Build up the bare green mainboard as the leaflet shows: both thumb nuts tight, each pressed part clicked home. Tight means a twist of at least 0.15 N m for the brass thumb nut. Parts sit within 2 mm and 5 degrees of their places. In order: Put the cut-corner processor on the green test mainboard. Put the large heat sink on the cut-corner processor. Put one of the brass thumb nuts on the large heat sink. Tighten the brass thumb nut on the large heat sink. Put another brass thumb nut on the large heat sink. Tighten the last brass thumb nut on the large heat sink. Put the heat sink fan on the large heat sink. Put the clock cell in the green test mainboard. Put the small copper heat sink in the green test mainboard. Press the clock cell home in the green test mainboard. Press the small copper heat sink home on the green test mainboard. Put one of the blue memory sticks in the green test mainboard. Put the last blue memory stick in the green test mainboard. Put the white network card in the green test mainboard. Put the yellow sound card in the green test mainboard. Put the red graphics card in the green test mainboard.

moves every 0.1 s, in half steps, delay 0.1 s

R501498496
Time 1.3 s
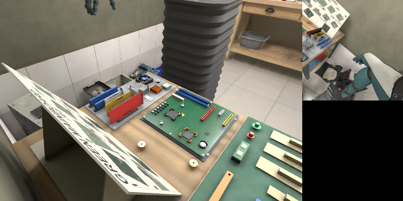C539 R452544467500600500438500421096t515488623i521606624m504606625r487607622l472604602e461499565

Rm500498500
Ri498500500m500481499r500489501l500498501
Ri496500500m500456485r500458494l502476507
Ri495500500m502444462r502436467l506446496
Rm502457456r503448447l507438468
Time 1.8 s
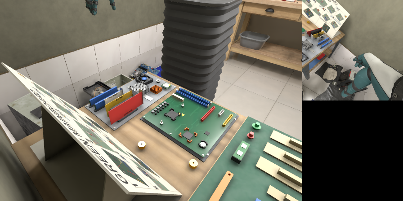C539 R452544467500600500438500421081t515488623i518606624m504563611r488564615l474579609e461499565

Ri498500500m502481468r502476454l504461454
Rm501495486r501496475l502487462
Rm500499494r500500493l500501483
Rm500500495
Rr500500498l501500498 B500502500
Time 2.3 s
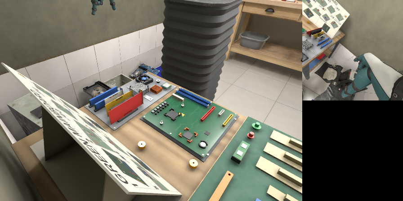C539 R452544467500600500438500421072t515488623i516605624m506543576r490540568l478539561e461499565

B501507500
B501514500
R507496493 B502522500
B502530500
B503537500
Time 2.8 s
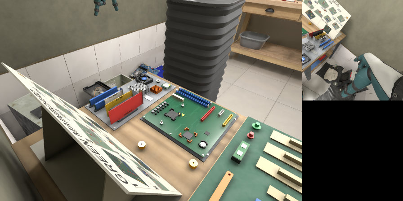C539 R458544462500600500438500421072t515488623i516605624m506544574r490540566l479539560e467500559

B503543500
B504549500
B504554500
B505560501
R501498496 B505564501
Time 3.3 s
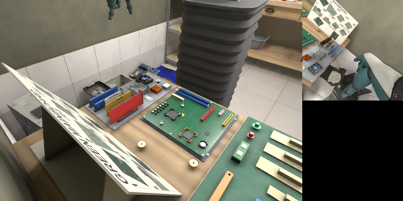C539 R478544444500600500439500421072t515488623i516605624m506544574r490540566l479539560e487500542

B506568500
B506571500
B506573500
B505575500
B506575500
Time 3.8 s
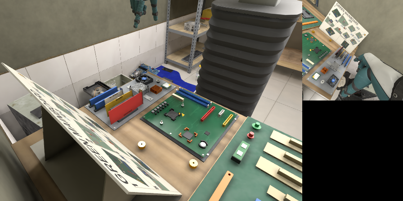C539 R505544418500600500439500421072t515488623i516605624m506544574r490540566l479539560e514499517

B506576500
B506576500
B505574500
B506572501
B506568501
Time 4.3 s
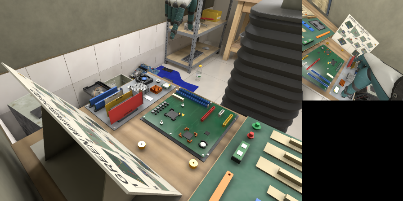C539 R537544389500600500439500421072t515488623i516605624m506544574r490540566l479539560e542499491

B505565500
B504561500
B504556500
B504551500
B504545500
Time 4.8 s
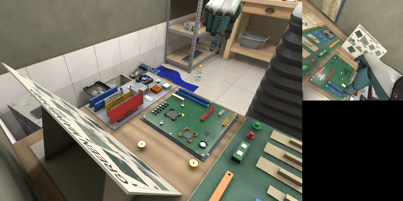C539 R557544371500600500439500421072t515488623i516605624m506544574r490540566l479539560e565498470

B503538500
B502532500
B502525500
B502517500
B501509500
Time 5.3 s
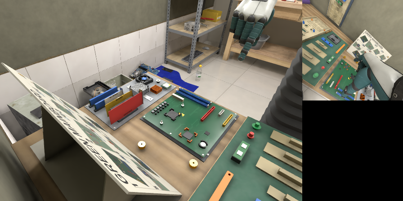C539 R569544360500600500439500421072t515488623i516605624m506544574r490540566l479539560e576498460

hold
hold
hold
hold
hold
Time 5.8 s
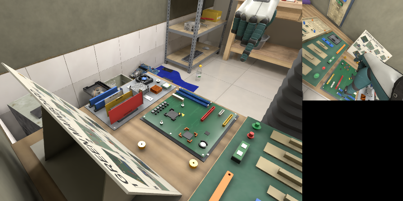C539 R568544361500600500439500421072t515488623i516605624m506544574r490540566l479539560e577499459

hold
hold
hold
hold
hold
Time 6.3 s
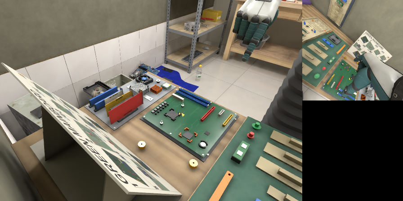C539 R568544360500600500439500421072t515488623i516605624m506544574r490540566l479539560e577499459

R503496493498500498500
R507496491495502497500
R508496487493504493500
R512498484491508491500
R513496478488510486500
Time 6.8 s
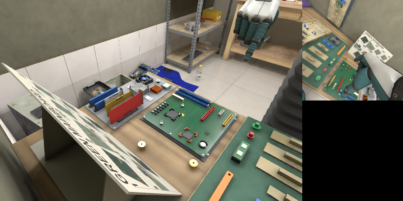C539 R570544358505600494436499423072t515488623i516605624m506544574r490540566l479539560e577499459

R514494474483512484500
R516492469479514479500
R519492467476516475500
R521490465474518472500
R523486462473520468500
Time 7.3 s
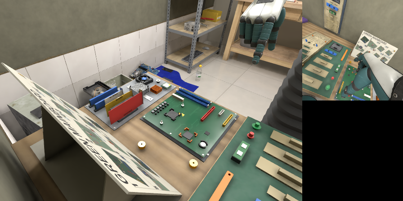C539 R574542351522594475427499432072t515488623i516605624m506544574r490540566l479539560e578503458

R522482458470522464500
R522478456468524460500
R520474455465528455500
R518470455462530451500
R516464455461530445500
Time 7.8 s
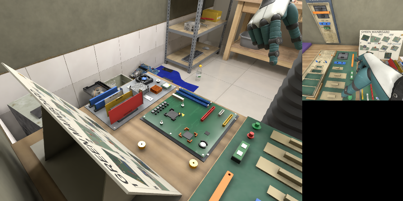C539 R580536340543571444415511448072t515488623i516605624m506544574r490540566l479539560e580508458

R512460456459532441500
R504456459458532437500
R498452462458534434500
R491448467455534428500
R484446472454534424500
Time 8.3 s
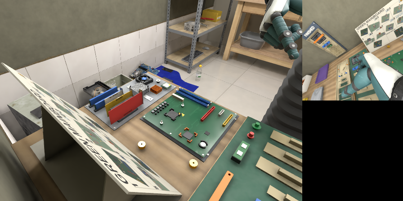C539 R579523330549519415418542462072t515488623i516605624m506544574r490540566l479539560e583515457

R475448480454532422500
R468448487451532418500
R459452494451532416500
R450454503449530413500
R443460511446530409500
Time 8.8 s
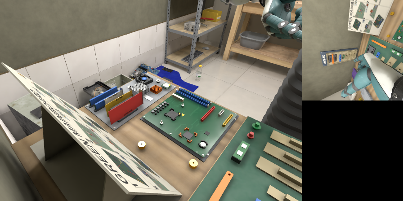C539 R570510328522464409444572458072t515488623i516605624m506544574r490540566l479539560e588522457

R436470520444528407500
R431476528440528408500e530534500
R427486537438526408500e530532500
R430496545436524410500e528526500
R429508551434524411500
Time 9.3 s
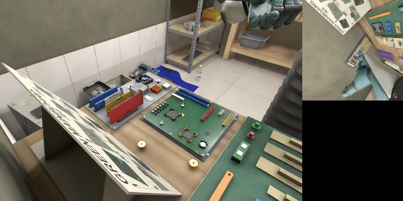C539 R548506339456431443493566425072t515488623i516605624m506544574r490540566l479539560e595530457

R430518557430524413500
R429530565427524416500
R430540571423526420500
R425550582418530423500
R413564596412538422500
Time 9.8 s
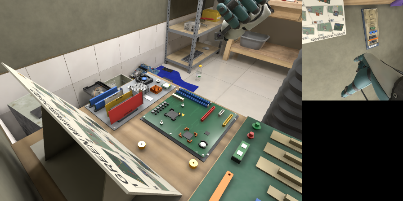C539 R530514356412454490503517401072t515488623i516605624m506544574r490540566l479539560e603537456

R404578613406546425500
R407592625405554431500
R420604631406560437500
R441616632407566445500
R463622629412570452500
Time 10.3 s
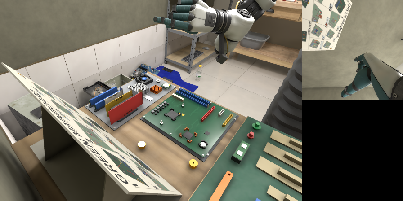C539 R509543390415527545448451430072t515488623i516605624m506544574r490540566l479539560e607542453

R484628624417574458500
R500618609424572465500
R511600585431564470500
R512570555438550475500
R511548531444540478500
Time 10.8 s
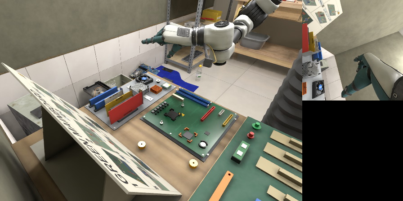C539 R511570412454575547414448499072t515488623i516605624m506544574r490540566l479539560e609545450

R511536517449534481500
R512532510455532482500
R515530506459530482500
R516526502463528483500
R518524499467528483500
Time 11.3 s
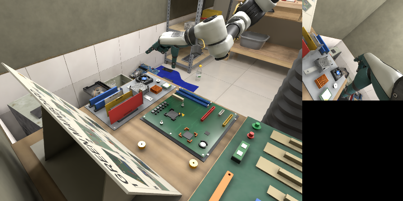C539 R515578414474592528412465533072t515488623i516605624m506544574r490540566l479539560e605542451

R520522499469526484500
R520518499473524484500
R522516497478522485500
R522514497480522487500
R519512495484520488500
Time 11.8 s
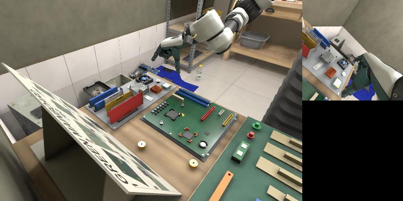C539 R520584413491599509419487557072t515488623i516605624m506544574r490540566l479539560e603540452

R518510495486516488500
R516508496488514490500
R514504496491512491500
R512504496493510493500
R510502497495508495500
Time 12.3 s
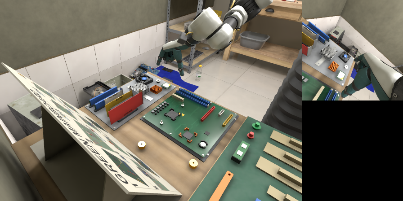C539 R524586412499600501425498566072t515488623i516605624m506544574r490540566l479539560e601538452

R508500499497504496500
R506498497498502498500
hold
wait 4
R502494498
hold
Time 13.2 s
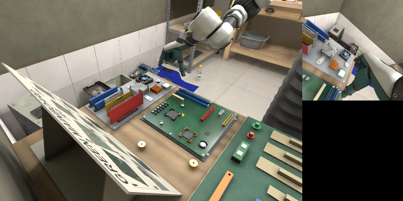C539 R525586412500600500426500567072t515488623i516605624m506544574r490540566l479539560e601538452

hold
hold
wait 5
R498512500t500506502i499494502
R492528503t500512501i499489501
R490548503i500488501
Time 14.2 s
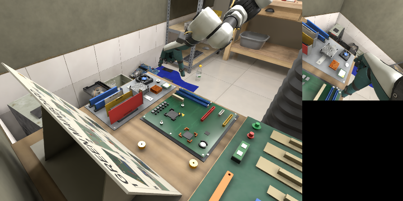C539 R523589412500600500426500567059t515496625i515597626m506544574r490540566l479539560e602539451

R490560503t500511499i500489497
R492562503t500509495i500489489
R494554503500502500500t500511489i501486483
R498542500t501512484
R500528498t500506489i500497492
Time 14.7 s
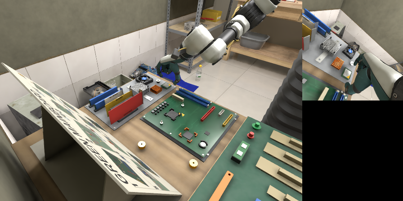C539 R522603413500600500427500568032t516514612i516578609m506544574r490540566l479539560e605545445

R502514500t500505492i500499498
Rt500507498i501494498m500500499r500501499l500500499
Rt500502498i500499500m501500500r500501500
Rm501500500
R502496498m500500501
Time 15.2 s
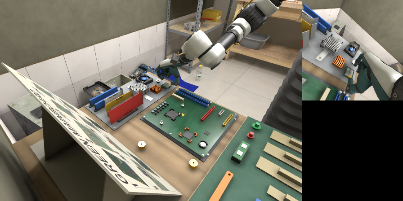C539 R522604413500600500427500568027t516518607i516576608m507544574r490540566l479539559e606546444

R502500498
R502508498l500500501
R502516498
R500520498
R500518498
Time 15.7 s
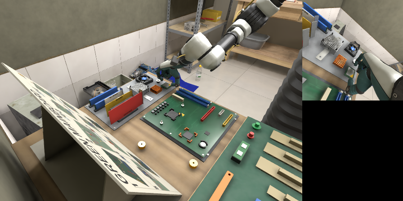C539 R522607413500600500427500568029t516517607i516577608m506544575r490541566l479539560e607547442

R502514498
R502508498
hold
Rt500499500
hold
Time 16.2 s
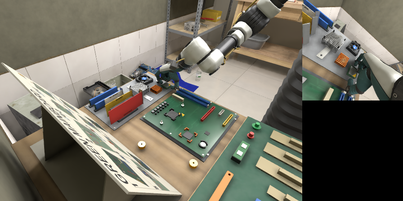C539 R522609413500600500427500568029t516517607i516577608m506544575r490541566l479539560e607548440

hold
Rt500504500i501495500
hold
Rt500504500i500495500
Rt500504500i500495500
Ri501495500
Ri501495500
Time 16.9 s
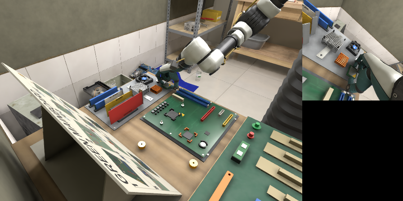C539 R522609413500600500427500568020t516522607i517570608m506544575r490541566l479539560e607548440

Rt500498499i500499499m500500499l500500499
Rt500501499i500497499m500500497r500500498l500501498
R502498500502498500500i500497498r500500497l501500497
Rt501504499i501496499m500500497l501501497
Rt501504499m500500497r500500497
Rm500500497r500500497l500500498
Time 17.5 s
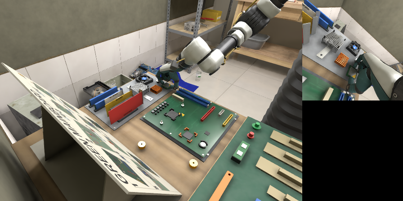C539 R522609413500600501426500567020t517522607i517569608m506544571r490541563l479540557e607548440

Ri500495499m500500497l500500498
Rm500500497r500500497l500500498
R500490498
R501474496m500500497r500501497l500501498
R501458480
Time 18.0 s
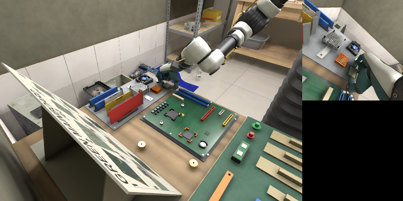C539 R522608413500600501426500567019t517522607i517569608m506544567r490541559l479540554e607547441

R503448451
R504454419498502500500
R504466394
R504482380
R504496376500500498500
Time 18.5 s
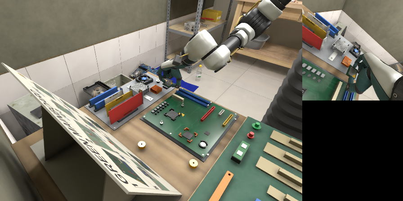C539 R522600397500600500427500568019t517522607i517569608m506544565r490541558l478541553e607551425

R505506384
R505510396
R505514414
R506516430
R504516449
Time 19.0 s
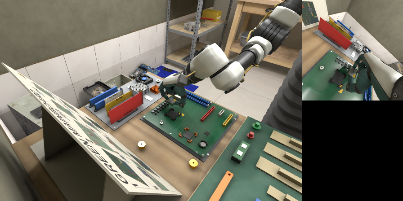C539 R523602372501600500427501568019t517522607i517569608m506544565r490541558l478541553e607551401

R503516467
R501512482
hold
hold
hold
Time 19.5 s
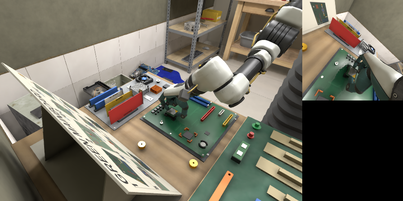C539 R523606366501600500427501568019t517522607i517569608m506544565r490541558l478541553e607549396

R504496501
hold
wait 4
Rt499502499i501494498m500501499r500501499
R502498500502500498500
R502500500506498497500
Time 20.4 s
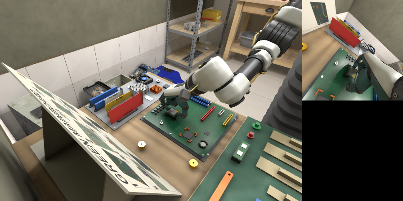C539 R523606366502600500427501568020t516522607i517569608m506545564r490542557l478541553e607549396

R502502500508498497500
R504504501
R502504502504498499500
R502504502
R502502500
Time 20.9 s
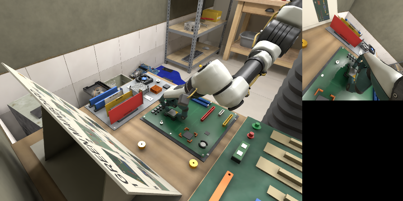C539 R523608367503600504426500567020t516522607i517569608m506545564r490542557l478541553e607549394

R502502500
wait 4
Rt500501499i501497498
Rt500501500i500499500
Rt500498500i500502500
Rt499496500i499504500
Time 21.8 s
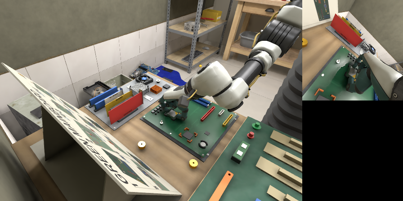C539 R523608366503600504426500567020t516522607i517570608m506545564r490542557l478541553e607548394

Rt498493500i499508499m500499502r500499502l500500501
Rt500496500m500499505r500499504
Rm500499507l501497503
Ri500501500m500500506l501498503
Rt500501499i500499500m500500505r500500502l501498503
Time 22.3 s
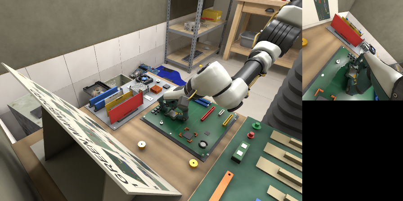C539 R523608366503600504426500567029t516516607i516577607m506543570r490541561l479539555e607548394

Rr500500502l500500502
R502492500m500500502l500500502
R502484500r500500502
R502474502l500500502
R502464502r500500502
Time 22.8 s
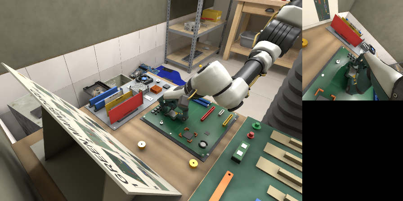C539 R523607366503600504426500567027t516518606i516576607m506544574r490541564l479538558e607549394

R502460502
R504462499r500499501l500501501
R504472499r500499501
hold
hold
